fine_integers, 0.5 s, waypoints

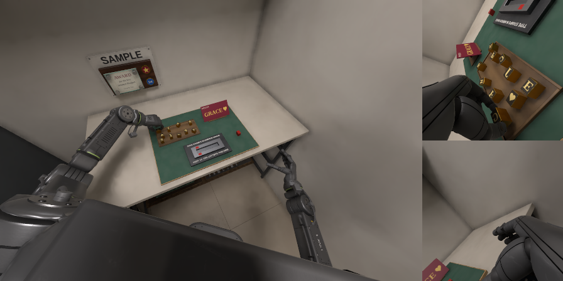R 485 -190 74, 61 78 -10, 79 -61 7, 81, tips 13 -10 103, 18 89 104, 3 90 105, -11 90 102, -24 88 86. L 532 407 51, 21 16 -97, -61 80 0, 9, tips 13 -24 104, 14 -54 105, 5 -37 58, -8 -34 52, -17 -33 47. Base. Camera 124 18 624, 57 14 -81, 23 -97 0
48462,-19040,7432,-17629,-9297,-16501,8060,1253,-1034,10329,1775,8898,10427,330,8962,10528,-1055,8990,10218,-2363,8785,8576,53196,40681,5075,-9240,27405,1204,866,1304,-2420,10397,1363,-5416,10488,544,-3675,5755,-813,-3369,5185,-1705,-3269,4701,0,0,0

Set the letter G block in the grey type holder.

48461,-19063,7422,-17617,-9291,-16514,8060,1252,-1034,10330,1776,8898,10428,330,8961,10529,-1056,8989,10218,-2364,8785,8576,52921,32148,7649,-14745,25135,1987,0,1385,-3391,10119,1458,-4341,10224,545,-3675,5392,-809,-3363,4935,-1713,-3271,4456,2,17,-1
